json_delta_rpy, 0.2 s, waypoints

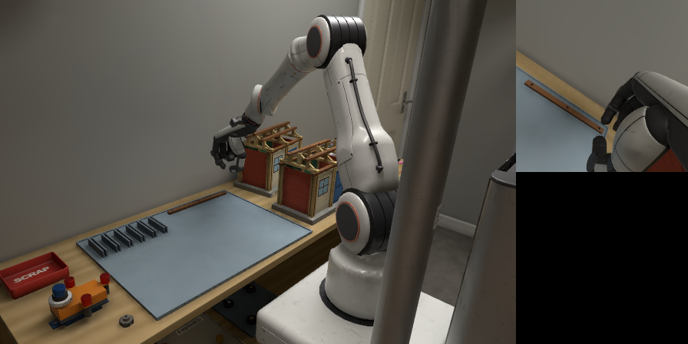R 699 -226 135, -1 2 -100, 100 0 -1, 11, tips 24 43 154, 25 90 156, 9 62 105, -14 58 93, -30 56 84. Base. Camera -208 623 616, 63 -69 -36, -73 -68 4

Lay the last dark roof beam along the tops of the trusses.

{"arm": {"position": {"x": 34.4, "y": 31.2, "z": -40.2}, "rotation": {"roll": -0.7, "pitch": -0.5, "yaw": -0.5}, "thumb": {"thumb_x": 0.1, "thumb_y": -0.3, "thumb_z": 0.0}, "index": {"index_x": 0.0, "index_y": -0.4, "index_z": -0.2}, "middle": {"middle_x": -0.1, "middle_y": 0.2, "middle_z": 0.3}, "ring": {"ring_x": 0.0, "ring_y": 0.0, "ring_z": 0.2}, "little": {"little_x": 0.7, "little_y": 0.2, "little_z": -0.3}}}
